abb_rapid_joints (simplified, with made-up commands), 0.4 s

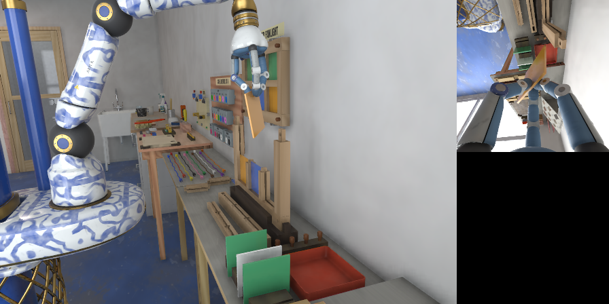R joints 14 20 -7 68 -9 87 18, 507 -202 1235, 1 -21 -98, 78 -61 14, 0, tips 0 -9 146, 5 4 146, -5 4 144. Torso joints 566. Base. Camera 231 -914 1263, 27 94 -22, 96 -29 -4
MoveAbsJ [13.5,19.6,-7.3,68.2,-8.9,87.3,18.3], v10, fine, tool0;
g_MoveTo 0.0;
Set_thumb [0.0,-9.3,145.7];
Set_index [5.2,4.3,145.5];
Set_middle [-5.4,4.5,144.4];
Set_torso [565.9];
Set_base [0.0,0.0,0.0];

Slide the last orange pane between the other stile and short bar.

MoveAbsJ [9.4,23.5,-3.1,63.1,-11.2,89.9,8.2], v150, fine, tool0;
g_MoveTo 35.5;
Set_thumb [0.0,20.3,124.4];
Set_index [-23.8,-18.7,115.5];
Set_middle [21.6,-16.5,116.4];
Set_base [0.0,-0.2,0.0];
